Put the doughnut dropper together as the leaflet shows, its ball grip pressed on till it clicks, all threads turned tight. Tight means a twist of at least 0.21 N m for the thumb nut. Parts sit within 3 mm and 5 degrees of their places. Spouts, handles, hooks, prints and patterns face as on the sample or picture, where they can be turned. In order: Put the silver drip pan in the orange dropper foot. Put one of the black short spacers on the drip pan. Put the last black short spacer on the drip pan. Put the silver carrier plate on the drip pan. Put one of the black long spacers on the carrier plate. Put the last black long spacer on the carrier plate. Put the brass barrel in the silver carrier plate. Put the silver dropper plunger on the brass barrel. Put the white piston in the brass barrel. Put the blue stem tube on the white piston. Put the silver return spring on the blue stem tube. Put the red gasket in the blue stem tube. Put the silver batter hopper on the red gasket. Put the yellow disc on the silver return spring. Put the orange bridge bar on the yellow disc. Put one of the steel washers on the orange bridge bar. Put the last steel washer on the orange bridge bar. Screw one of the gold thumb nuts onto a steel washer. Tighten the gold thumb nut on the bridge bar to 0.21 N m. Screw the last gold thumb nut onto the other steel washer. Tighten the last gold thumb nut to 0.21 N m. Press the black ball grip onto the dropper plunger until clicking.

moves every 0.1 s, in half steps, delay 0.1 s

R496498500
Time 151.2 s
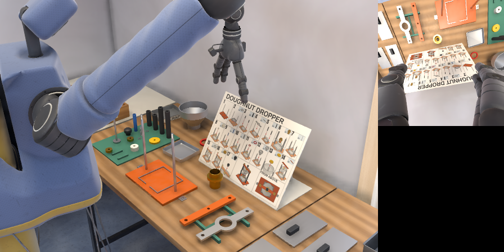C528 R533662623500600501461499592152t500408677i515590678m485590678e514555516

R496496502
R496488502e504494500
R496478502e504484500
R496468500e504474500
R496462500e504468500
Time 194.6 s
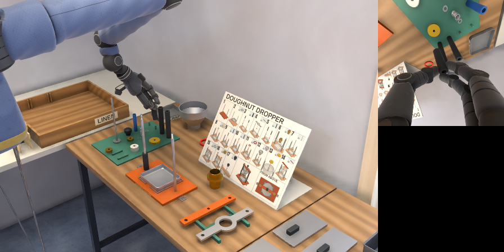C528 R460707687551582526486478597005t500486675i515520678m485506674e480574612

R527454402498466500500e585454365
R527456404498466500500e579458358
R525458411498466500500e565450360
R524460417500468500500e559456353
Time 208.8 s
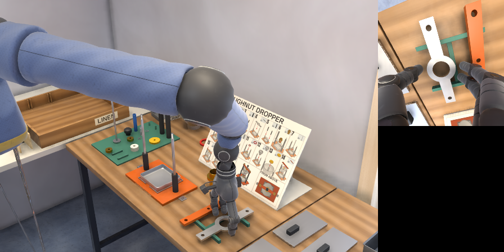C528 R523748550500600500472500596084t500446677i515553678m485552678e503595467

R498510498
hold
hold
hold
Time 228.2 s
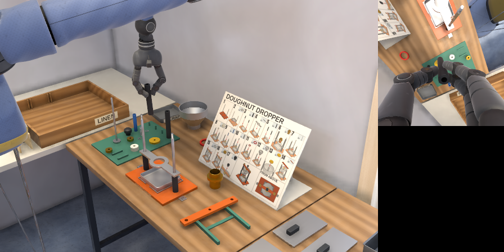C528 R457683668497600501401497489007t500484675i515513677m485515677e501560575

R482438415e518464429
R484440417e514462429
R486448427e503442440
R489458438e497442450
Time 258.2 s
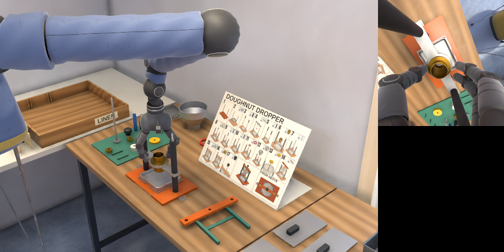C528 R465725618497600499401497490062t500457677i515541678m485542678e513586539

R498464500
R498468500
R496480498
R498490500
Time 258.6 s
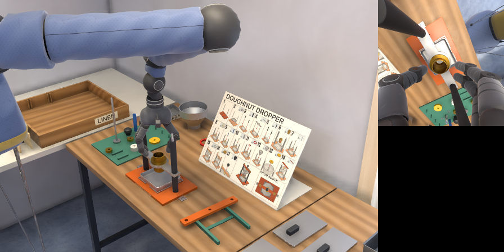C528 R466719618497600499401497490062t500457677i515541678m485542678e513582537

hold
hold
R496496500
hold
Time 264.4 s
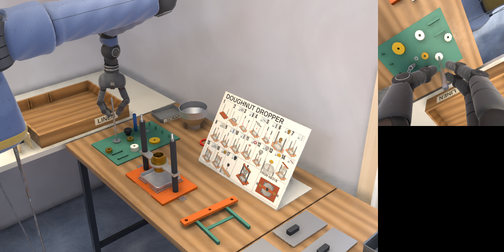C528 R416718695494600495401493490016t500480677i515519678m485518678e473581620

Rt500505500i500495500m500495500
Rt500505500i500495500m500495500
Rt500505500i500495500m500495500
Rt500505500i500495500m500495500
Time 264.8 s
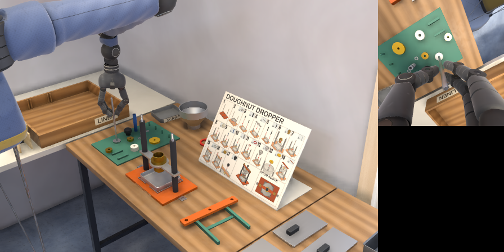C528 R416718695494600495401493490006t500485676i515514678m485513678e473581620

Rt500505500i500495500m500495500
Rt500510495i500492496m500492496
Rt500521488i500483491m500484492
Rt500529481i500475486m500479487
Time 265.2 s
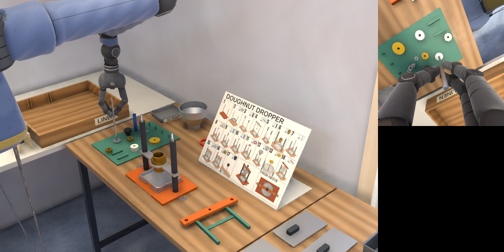C528 R416717695494600495401493490000t500490677i515511679m485507678e473581620

Rt500527483m500482490
Ri500473487m500483491
Rt500525485
hold
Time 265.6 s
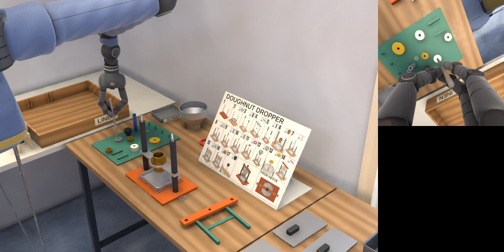C528 R416718695494600495401493490000t500493674i515511678m485502674e473582620

Ri500473486
R498496500
R498490500
R498482500
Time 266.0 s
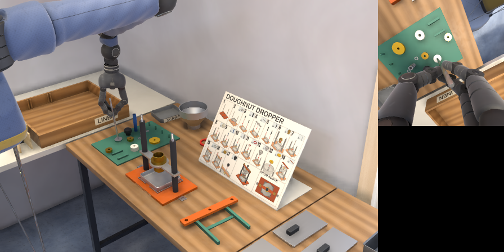C528 R416718695494600495401493490000t500493674i515511678m485501674e473581620

R502470494
R511454485
R530444468
R547446450e549458443
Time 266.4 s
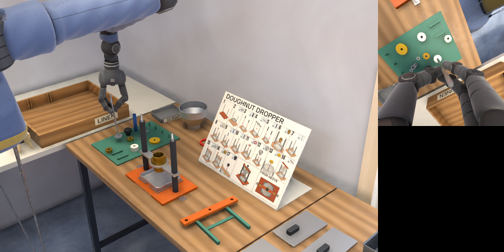C528 R417712694494600495401494490000t500493674i515511678m485501674e475578618

R563452435e553460433
R568458428e556466425
R570462426e556470419
R570464428e552468417
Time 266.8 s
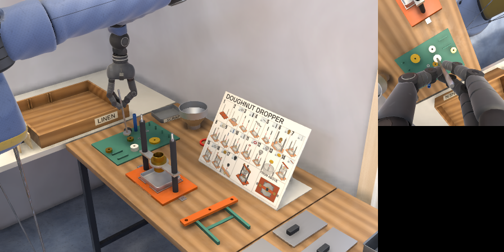C528 R430702681494600496401494490000t500493674i515511678m485501674e486569603

R568466428e548474417
R568464428e546474414
R570466426e542474412
R570468424t500525486i500472485e537474410
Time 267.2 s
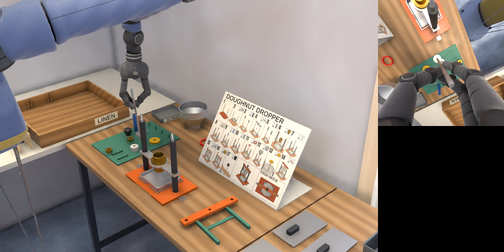C528 R445695665494600496401493490000t500493674i515511678m485501674e497562584

R566468421e535476406
R560468417e533478402
R548472411e529482402
R535476406e525486403
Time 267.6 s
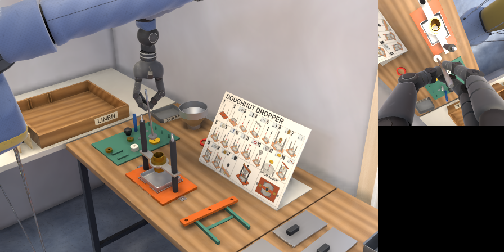C528 R460689648494600496401493490000t500493675i515511678m485501674e505556563

R521484409e521492409
R512490419e516496421
R505494440
R500496462
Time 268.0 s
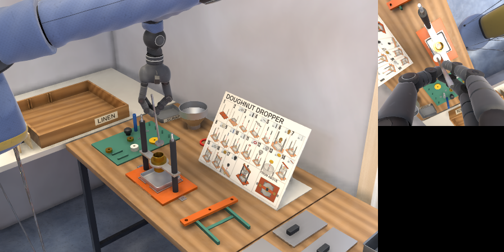C528 R465685629494600496401494490000t500493675i515511678m485501674e509554544

R499498480
hold
hold
hold
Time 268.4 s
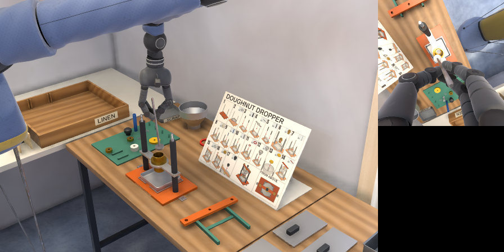C528 R466685623494600495401493490000t500493675i515511678m485501674e510554539

hold
hold
hold
R498498496498500502500
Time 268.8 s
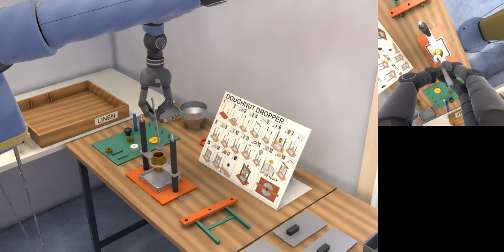C528 R466685623494600495401493490000t500493675i515511678m485501674e510554539

R500502494496500504500t500524486i500471484
R501506490492500506500
R501510490490500507500
R500514492492500506500
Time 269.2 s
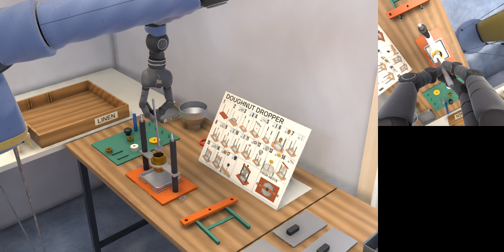C528 R466686622491599492401490490000t500493675i515511678m485501674e510555539

R498520498
R496522500498500500500
R496524500
R496534500e503524510
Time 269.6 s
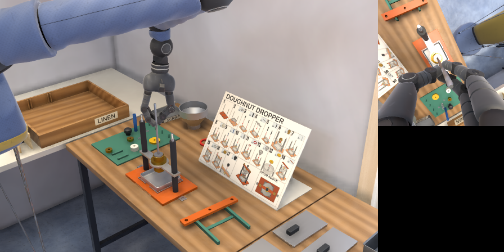C528 R467691621488599489401487491000t500493675i515511678m485501674e511558541

R496544500e504528508
R498544500e503530510
R498538498e502528506
R498528500e504522500
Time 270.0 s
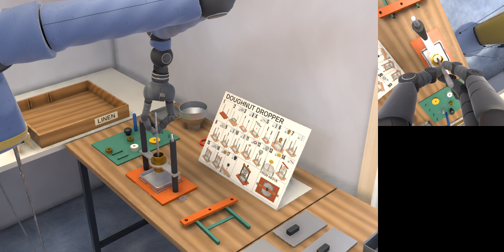C528 R467700621488599488401487491000t500493675i515511678m485501674e511563544

R498518500e502516500
hold
hold
hold
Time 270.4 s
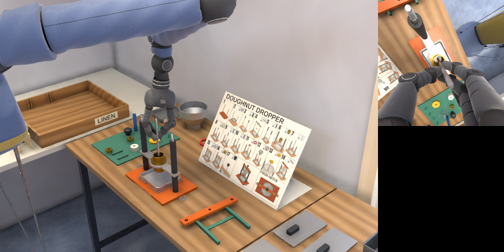C528 R467705621488599488401487491000t500493675i515511678m485501674e511566544

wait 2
R498500498t500512494i500484493m500492496
Rt500499500i500499500m500499500
Rt500498500i500501500m500501500
Rt500498500i500503500m500503500
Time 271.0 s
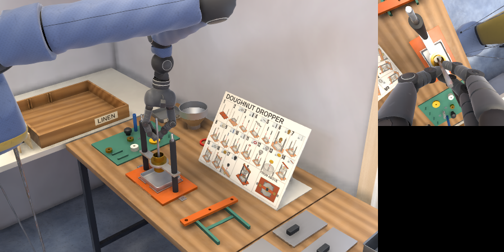C528 R467705620488599488401487491000t500491675i515512678m485502675e511566544

Rt500497500i500503500m500504500
Rt500492500i500507499m500511501
Rt500485501i500515499m500519502
R496496500t500486501i500512500m500518502
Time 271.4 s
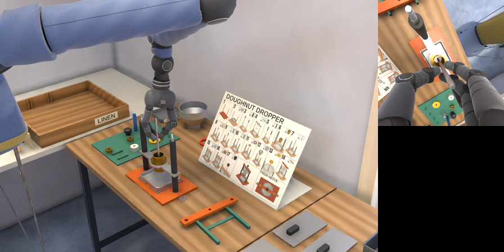C528 R467705620488599488401487491005t500486675i515517678m485508675e511566544

Ri500506501m500513502
Rt500496501
Rm500503501
hold
hold
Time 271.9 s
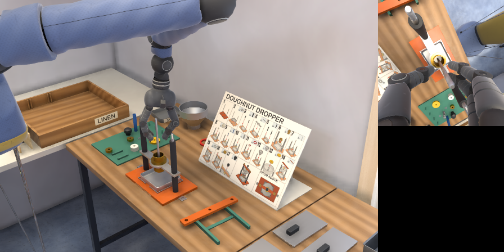C528 R467705620488599488401487491029t500473677i515526678m485525678e511566544

R498486502t500496500i500504500m500505500
R500472504t500490500i500510500m500511500
R502450506t500490500
R504434508
R505430516502502500500e495456488
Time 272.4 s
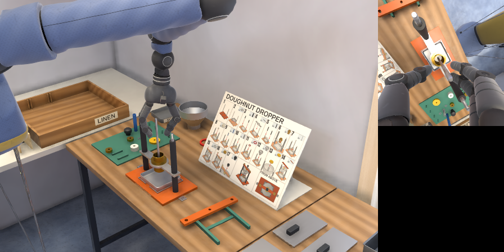C528 R468700621488599488401487491045t500466677i515533678m485533678e511563543

R503440524502506500500e496464494
R504460544506514496500
R505484560510522495500
R506504574514528493500
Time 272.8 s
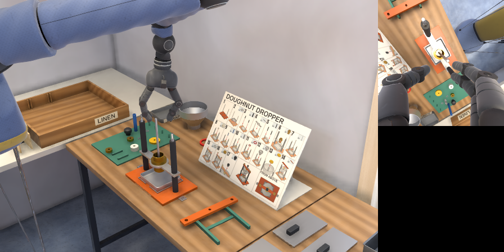C528 R469688627489599492401488495050t500463677i515535678m485535678e510556542

R502518578516532493500
R488532575518534493500e501538526
R475544565518536493500e500542530
R461554556518536491500e502554530
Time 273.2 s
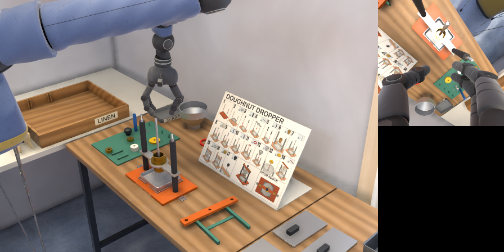C528 R470692643493600504402492517050t500463677i515535678m485536678e510561548

R453560550518534491500e500562534
R446564547518534491500e496566540
R446566547520534493500e492568544
R444568545520534493500
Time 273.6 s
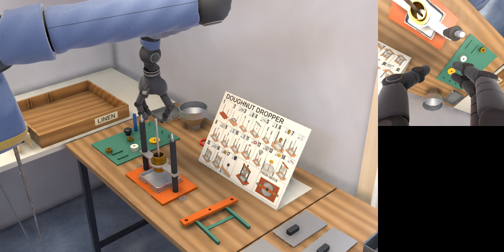C528 R462704654501599516409495541050t500463677i515535678m485536678e509572558

R444568543518534491500
R442570541518536491500
R442568541520536493500e471574564
R442568541520534493500
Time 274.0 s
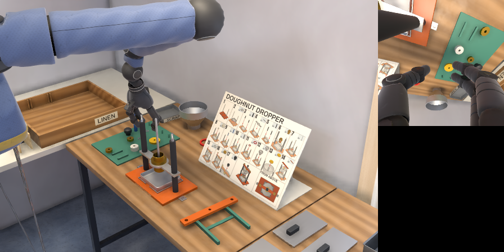C528 R452719664512596526422493562050t500463677i515535678m485536678e505587571

R444566539518532491500
R450560533516530491500
R457550528514526493500
R469536518510518495500
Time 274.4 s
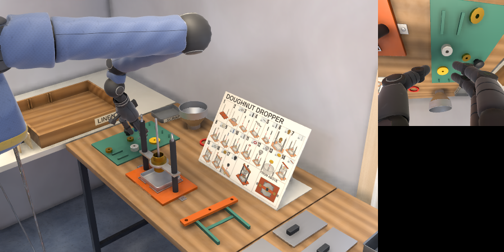C528 R442733673524591533439488578050t500463677i515535678m485536678e496602586

R481520511506510498500e481522523
R490508505e491508510
hold
hold
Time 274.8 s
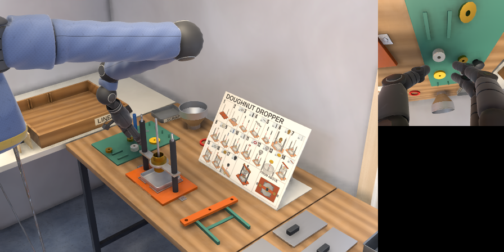C528 R438739676529589534446486583050t500463677i515535678m485536678e492608592

hold
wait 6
R498506498t500502500i500498500m500499500
R498518498t500507498i500494498m500495499
R500532498t500503500i500497500m500498500
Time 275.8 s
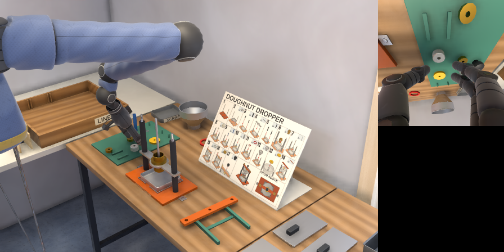C528 R438739676529589534445486583050t500463677i515535678m485535678e492609592

R500540498t500508498i500494499m500494499
R498534498t500498501i500501501m500500501e494522498
R496522500
R498508500
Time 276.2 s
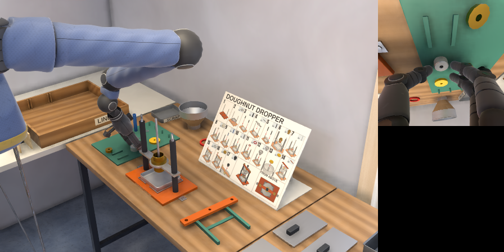C528 R438747675529589534445486583038t500470676i515530678m485531677e491614591

Ri500502500m500501500
Rt500496501
R498504500500502500500t500495501
hold
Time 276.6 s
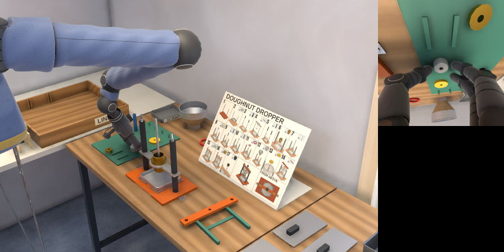C528 R438748675529589534445486583042t500469676i515533678m485533678e491615592

Rt500494502
Rt500501502i500496500m500496500
Rt500509501i500488500m500488500
Rt500510501i500488500m500488500
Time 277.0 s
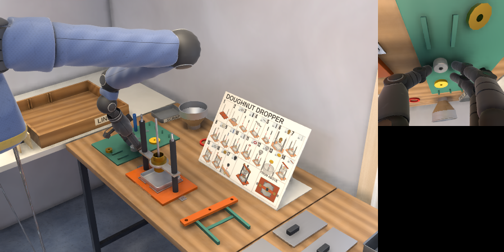C528 R438748676530589534446487583042t500468676i515533678m485532678e490615593

R498504500t500501500i500499500m500499500
Rt500505498i500496498m500497498
Rt500512495i500490496m500493497
Rt500519493i500485495m500486495
